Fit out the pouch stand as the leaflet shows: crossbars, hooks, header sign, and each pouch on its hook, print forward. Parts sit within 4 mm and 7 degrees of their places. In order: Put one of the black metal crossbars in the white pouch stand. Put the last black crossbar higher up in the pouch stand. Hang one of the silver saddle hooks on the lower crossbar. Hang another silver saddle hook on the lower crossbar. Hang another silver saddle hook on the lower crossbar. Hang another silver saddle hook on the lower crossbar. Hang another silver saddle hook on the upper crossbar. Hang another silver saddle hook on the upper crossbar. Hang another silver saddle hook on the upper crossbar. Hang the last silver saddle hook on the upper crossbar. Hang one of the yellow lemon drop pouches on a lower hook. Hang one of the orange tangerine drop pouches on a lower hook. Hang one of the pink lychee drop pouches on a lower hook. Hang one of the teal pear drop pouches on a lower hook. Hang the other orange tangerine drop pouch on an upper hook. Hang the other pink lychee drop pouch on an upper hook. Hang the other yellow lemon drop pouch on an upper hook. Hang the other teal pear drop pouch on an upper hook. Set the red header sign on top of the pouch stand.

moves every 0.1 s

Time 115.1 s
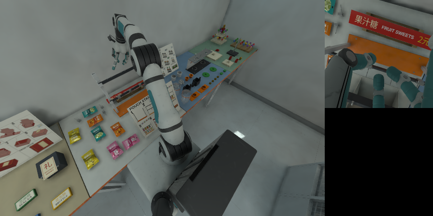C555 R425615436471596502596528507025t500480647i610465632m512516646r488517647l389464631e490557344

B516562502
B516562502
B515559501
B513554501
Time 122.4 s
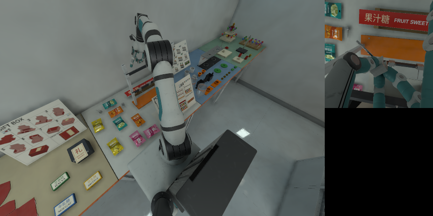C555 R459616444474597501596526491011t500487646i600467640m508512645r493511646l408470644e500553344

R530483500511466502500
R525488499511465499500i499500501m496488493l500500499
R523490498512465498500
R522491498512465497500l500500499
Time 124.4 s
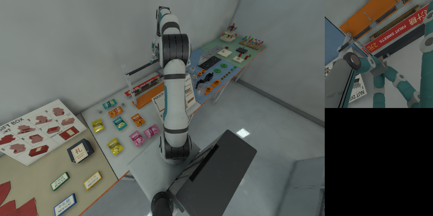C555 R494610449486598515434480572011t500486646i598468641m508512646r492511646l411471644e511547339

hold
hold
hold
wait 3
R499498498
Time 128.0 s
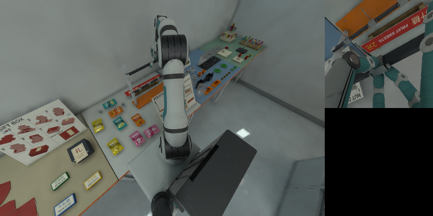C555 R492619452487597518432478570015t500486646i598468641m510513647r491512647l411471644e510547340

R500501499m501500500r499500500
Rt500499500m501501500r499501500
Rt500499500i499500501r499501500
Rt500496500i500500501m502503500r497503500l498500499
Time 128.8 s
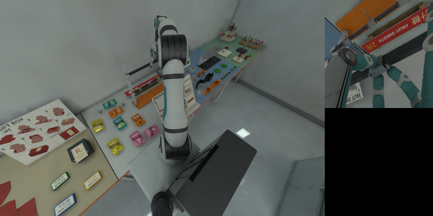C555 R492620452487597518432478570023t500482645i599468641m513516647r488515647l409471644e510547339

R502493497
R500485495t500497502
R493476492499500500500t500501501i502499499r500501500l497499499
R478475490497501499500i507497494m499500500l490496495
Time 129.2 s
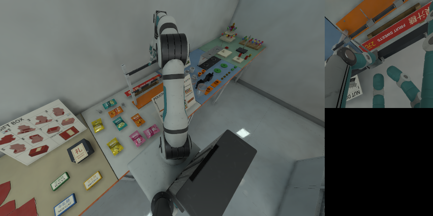C555 R490612450487598517432479570025t500479647i601467639m513516647r488516647l407470643e509546338

R457484487495503498500i507498494l488496493
R441495486493505497500i505499496l487496491
R437503486493506498500i511497491l488496491
R438510486494507500500l491497493
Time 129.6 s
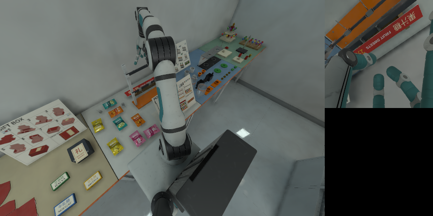C555 R469611445491599509436487576024t500480647i604466637m512516647r488516647l393465634e500549340

R440515486495509502500i508497493
R441518486495514503500i504499496l498499498
R442522486494520504500
R444525485494523505500
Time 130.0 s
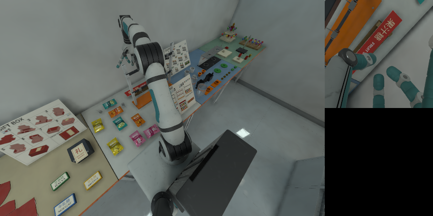C555 R440620438488599503458493590024t500480647i610464631m512516647r488516647l388463630e490555343

R446528484495523505500i503499497
R447529483496522504500
R448532482497521503500
R450534480497521502500
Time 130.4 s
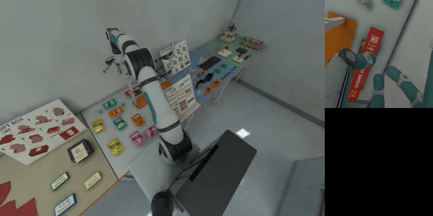C555 R419632432485599501486497599024t500480647i611464631m512516647r488516647l388463630e480561344

R452535478496523502500
R454536475495527501500
R458537472494531500500
R462538469494534499500
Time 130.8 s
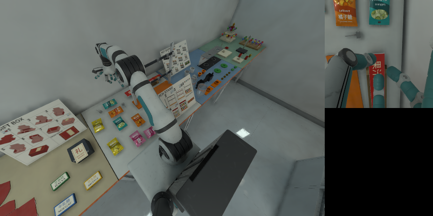C555 R399648422485599500525504597024t500480647i612464630m512516647r488516647l388463630e470567342

R465539467494536499500
R467539466494537498500
R469539466494537498500
R470538466495537499500
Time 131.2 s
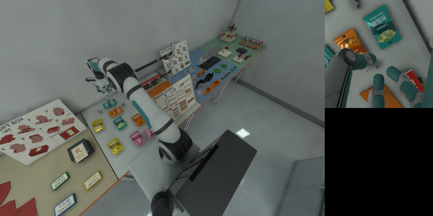C555 R383668406488599498577510564024t500480647i612464630m512516647r488516647l388463630e461574339

R470538467496537499500
R469537469497537500500
R468537470498537502500
R468536471499537504500
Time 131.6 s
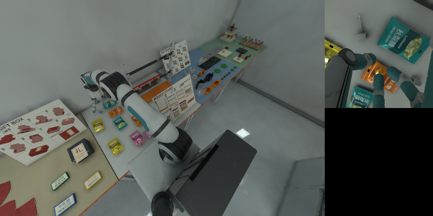C555 R368684393487599501598512513024t500480647i612464630m512516647r488516647l388463630e452582335

R468537471499537506500
R471533475499534506500
R477525481499526506500
R486515487499517505500
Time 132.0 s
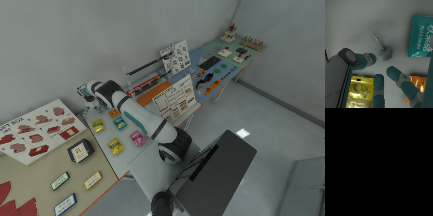C555 R357698384481598507593520470024t500480647i612464630m512516647r488516647l388463630e445589330

R495506494
R500500499500502501500
hold
hold
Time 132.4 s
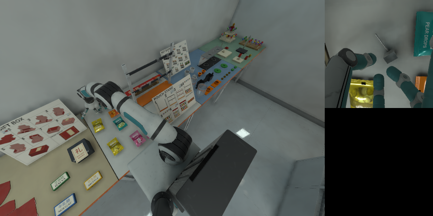C555 R356699383481598507592521466024t500480647i612464630m512516647r488516647l388463630e444590329

R504502503
R508506506500501500500
R510512508
R509515507500501500500
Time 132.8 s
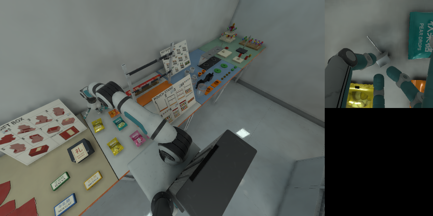C555 R358703385481598507591520465024t500480647i612464630m512516647r488516647l388463630e445591331

R506515504
R503512502
R501509500
R501506500t500502500i501499499m498498500r502498500
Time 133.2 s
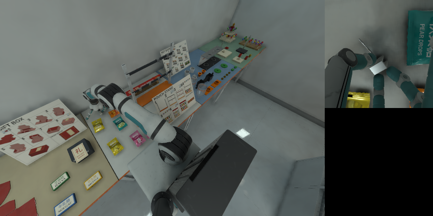C555 R359708386481598507591520465024t500480647i612464630m512516647r488516647l388463630e445595332

R501502500t500505500m496496500r504495500
Rt500505500m496495500
Rt500505500i501500499m496495500r504495500
Rt500500499r501499499
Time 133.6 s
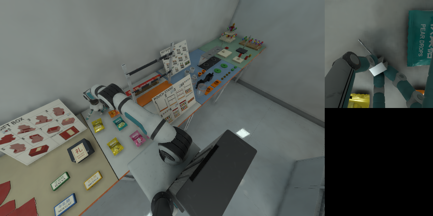C555 R359708386481598507591520465016t500484647i612463630m509513648r491513648l388463630e444596332

Rt500507496i499500501m496495496r504494496l501500500
Rt500514492i497501503m494490493r507490493l503501503
Rt500518489i494502505m492487490r508487491l506502505
R501497500t500517490i493503506l506502505
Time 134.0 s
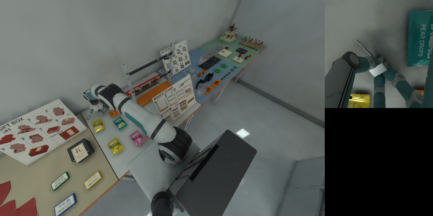C555 R359709386481598507591520465011t500486646i607465634m507511646r493511646l393465634e444596332

R501493500i494502505l506502505
R502487500i494502505l506502505
R504475501501497500500i494502504l505502504
R507465504501492499500i497501502r506487492l503501502
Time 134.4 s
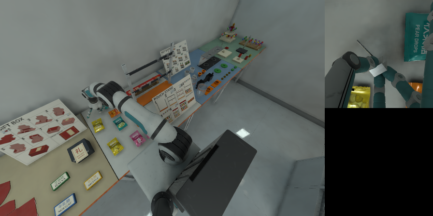C555 R359703386481598508592521466011t500486646i601467639m507511646r493511646l399467639e446591331

R515458511502481496500i498501501m494487491
R523458517504470493500i497501502
R526460519505465493500
R527464520504463493500i496501502m494487492
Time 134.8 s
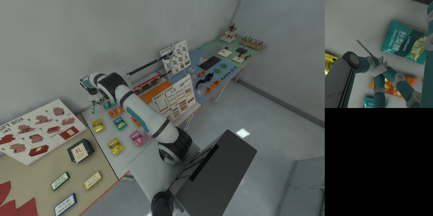C555 R369684393486599506599513512011t500486646i597469642m507511646r493511646l403468642e451581333

R527467520504463494500
R526468520504463494500
R526468520504463494500i497501501r505486492
R526468521504463495500
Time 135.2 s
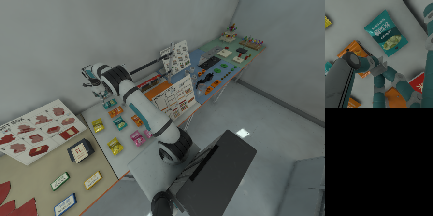C555 R378672401491599506582504557011t500486646i594470643m507511646r493511646l403468642e457574335

R526469520503463495500i496501502m495486492
R527469520503463495500
R527469521504463495500
R528468522504463495500
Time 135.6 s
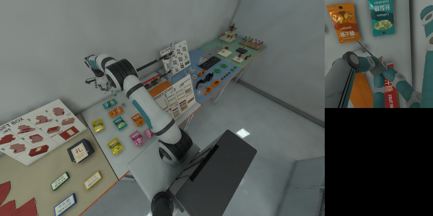C555 R391658411495600508533494594011t500486646i590471645m507511646r493511646l403468642e463568336

R530466522503462495500
R533463523503463496500
R538461524502466497500
R542459524502470497500
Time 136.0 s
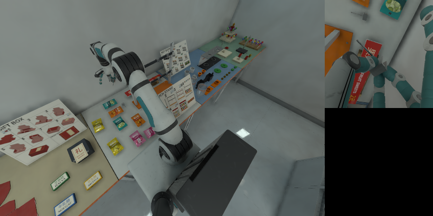C555 R405642421495599509481490598011t500486646i590471645m507511646r493511646l403468642e471562337

R544457523502475498500
R546457521501481499500
R548458519501486500500i499501500m495486492r504486492
R550459516501490501500
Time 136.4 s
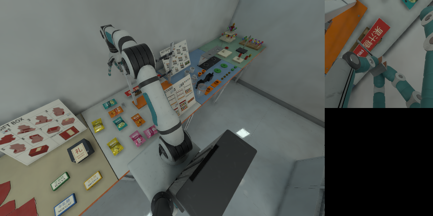C555 R425624430493599510456488589011t500485646i589471645m507511646r493511646l403468642e481555337

R552460511501496502500
R554462506501502503500
R557466501499512507500
R559471498497518510500
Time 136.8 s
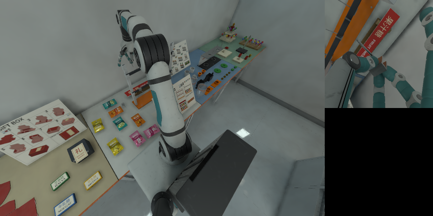C555 R448609432486598511465485593011t500485646i589472645m507511646r493511646l403468642e494545332

R562478494498512509500m496485492r503486493
R561485491501501506500
R552493490505485499500
R540500492508473493500
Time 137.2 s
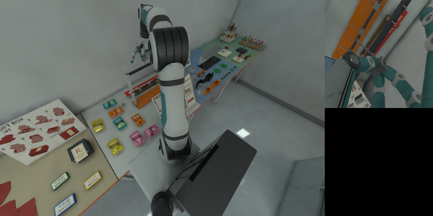C555 R471604429480597513459479589011t500485646i589472645m507511646r493510646l403468642e505537323

R523510499507472490500
R511516505506477491500
R501516507503487495500
R497510506501496498500
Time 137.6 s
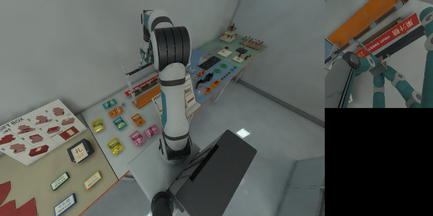C555 R475609431486598515434479573011t500485646i589472645m507511646r493510646l403468642e507537323

hold
R499500500
hold
hold
Rt500516490m498486492r501487493
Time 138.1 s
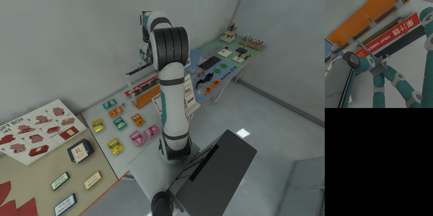C555 R475611432486598515434480572011t500485646i589472645m507511646r493510646l403468642e506537324

R500501500500499499500t500513492m500488494r500489495
R499503500500498498500t500512493m501490495r499490496
R498504500500498497500t500511494m501491496r498492497
R498504500500498498500t500510495m502492497r498493498
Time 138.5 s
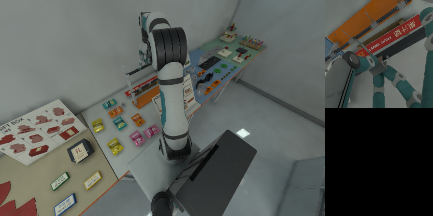C555 R474612432489598515432481571012t500485646i589472645m508510646r492510646l403468642e505538325

R499504500500499499500t500509495m502493497r498494498
R499504501
R499502502t500509496m501494498
R498500502
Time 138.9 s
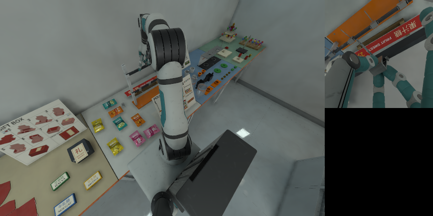C555 R473614433489598515431482570012t500484647i589472645m509511646r492511647l403468642e505539326

R498499501r498494498
R498499501
R498500502
R498501502t500508496r500495498
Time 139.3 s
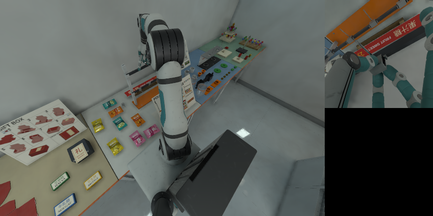C555 R472614434490598514431482570013t500484647i589472645m509511647r491510647l403468642e504540327

R499503501
R500504500
R501505499m499494497
R501506499
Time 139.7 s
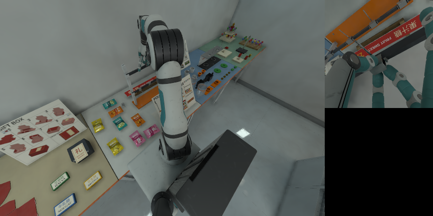C555 R472616434490598514431482571013t500484647i589472645m509511647r490511647l403468642e504540328

R501506500
R501505499
R501505499
R501505499
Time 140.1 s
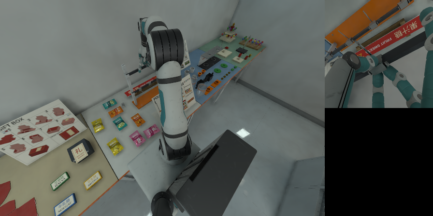C555 R472619434490598514431482571013t500485647i589472645m509511647r490511647l403468642e504540328

R501503499r502495497
hold
hold
R501499499
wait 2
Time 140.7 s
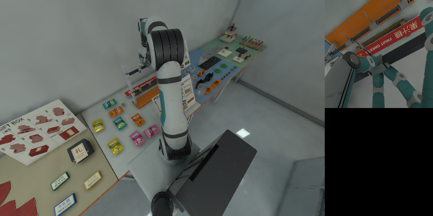C555 R472619434489598515431482571013t500485646i589472645m509512647r491511647l402468642e504540328

hold
Rt500506497m498494497r502496498l498500499
Rt500503499m499498499r501498499l499500500
Rt500499500m501500500r499500500
Rm501500500r499500500
Rt500499500m501500500r499500500l501500500
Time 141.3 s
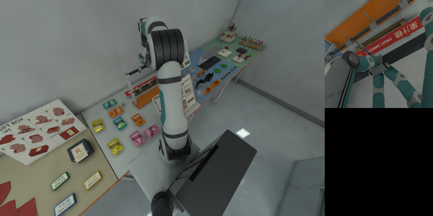C555 R472619434489598515431482570016t500483647i589472645m509513647r490512647l402468641e504540328

Rt500499500m501501500r499501500l501500501
Rt500498500i502499499m502502500r498502500l499499499
Rt500495499m504504499r497504499
Rt500497500m503503500l499500500
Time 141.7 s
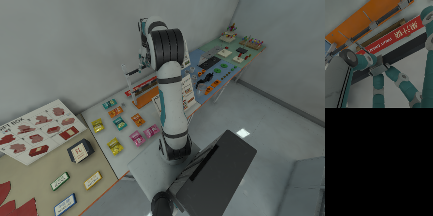C555 R472619434489598515431482570023t500480646i590471644m512515647r488515647l402468641e504540328

Ri505499498m502502500l496499498
Ri508497496m500501500l495499497
R501496499l496499497
R501491498
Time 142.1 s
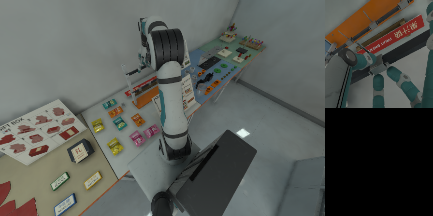C555 R472618434489598515431482570025t500480647i597468641m512517647r487516646l398467639e504540327

R498482498499506500500i507498495l495498496
R494475498498514501500i511497492r501500500l496499497
R485480501497523501500i511497492l496499497
R476490504497531500500i508497494l496499496
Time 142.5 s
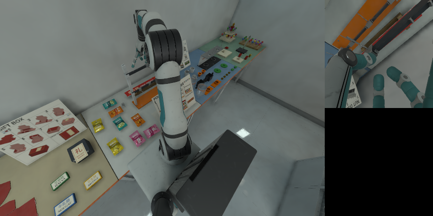C555 R468610435492599514452484586025t500479647i608465633m512517647r488517646l394466636e502540328

R461501504498531497500i505498495l496499496
R449508502499526493500i503499497
R441516499501513488500
R440523497503501485500l495498496
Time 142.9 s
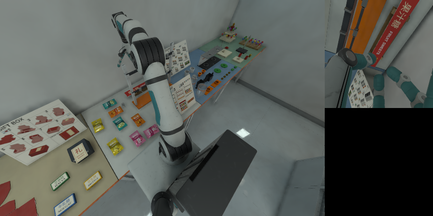C555 R449614436507599513478488597025t500479647i612464630m512517647r488517646l395466636e490549335

R447532493503490486500
R456542489500483488500
R466550486497482492500l496499497
R473555484495484496500l496499496
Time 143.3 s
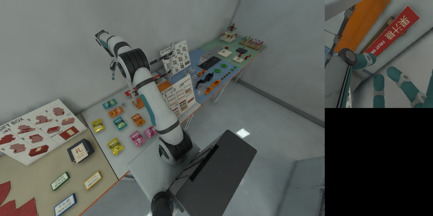C555 R429634431522596516455495589025t500479647i612464629m512517647r488517646l390464632e476559339

R478557482493486500500
R481558481493488501500
R483558480493489502500
R483558479493489504500
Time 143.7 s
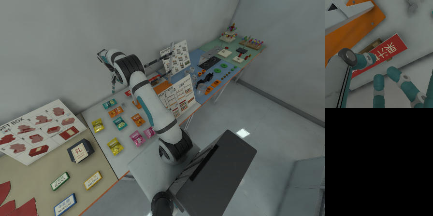C555 R420660423518598509439504579025t500479647i612464629m512517647r488517646l388464629e470566341

R484558479494489505500
R485558479495490506500
R486559479495493508500
R486558480495495509500
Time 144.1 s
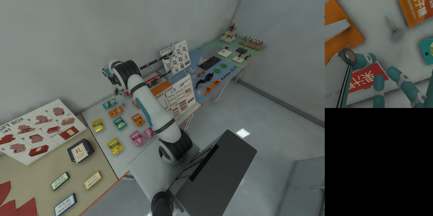C555 R412686414508600503429504571025t500479647i612464629m512517647r488517646l388464629e466573343

R489548483496496509500
R492535487498498507500
R496518492499499505500
R500506496
